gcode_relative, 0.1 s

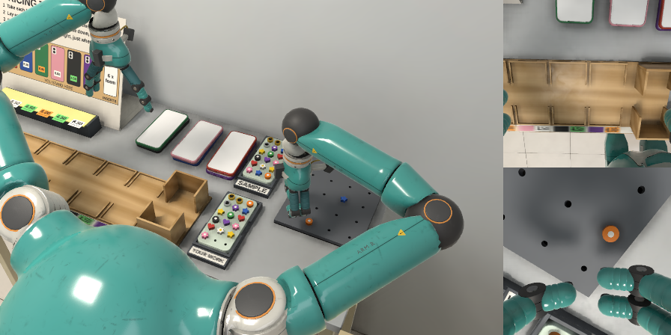R 465 -140 56, 4 3 -100, -79 -60 -5, 15, tips 0 -17 129, 12 15 130, -12 15 130. L 427 266 245, 0 0 -100, 0 -100 0, 126, tips 0 75 145, 12 -74 147, -12 -74 147. Base. Camera -287 -416 928, 65 33 -69, 45 -89 0

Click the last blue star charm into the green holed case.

T1 G91 G1 X21.4 Y-18.0 Z-1.0 A0.0 B0.0 C0.0 S15.1
